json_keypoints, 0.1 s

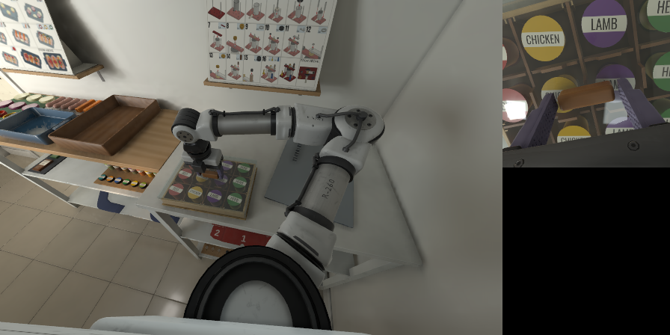R 610 172 73, 14 -2 -99, -13 -99 0, 71. Base. Camera 248 5 534, 65 4 -76, 6 -100 0
{"arm": {"points": [593.1, 174.5, 191.4, 615.9, 217.1, 72.6, 604.1, 127.2, 72.7]}, "base": [0.0, 0.0, 0.000]}

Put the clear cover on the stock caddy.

{"arm": {"points": [593.1, 174.5, 192.4, 615.9, 217.1, 73.6, 604.0, 127.2, 73.7]}}
